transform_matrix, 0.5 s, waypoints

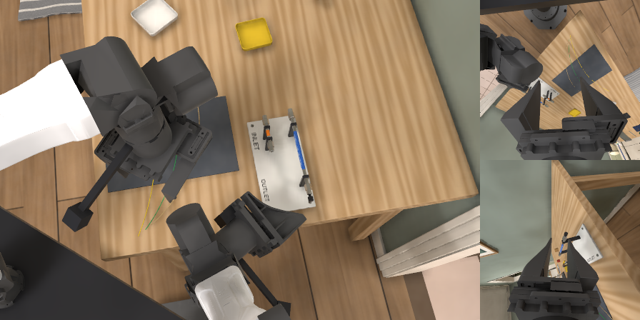R 395 -74 97, 90 -28 -33, -25 29 -93, 30. L 303 137 253, 4 -1 -100, -1 100 -1, 75. Camera 201 -80 912, 29 17 -94, 49 -87 -1
right matrix: -0.357 -0.247 0.901 0.395 -0.915 0.286 -0.284 -0.074 -0.188 -0.926 -0.328 0.097; gripper: 0.030
left matrix: -0.999 -0.011 0.039 0.303 -0.012 1.000 -0.014 0.137 -0.039 -0.014 -0.999 0.253; gripper: 0.075

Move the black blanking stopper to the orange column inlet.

right matrix: -0.381 -0.313 0.870 0.323 -0.893 0.369 -0.258 -0.111 -0.240 -0.875 -0.420 0.163
left matrix: -0.996 0.077 0.032 0.307 0.076 0.997 -0.031 0.134 -0.034 -0.029 -0.999 0.248; gripper: 0.030
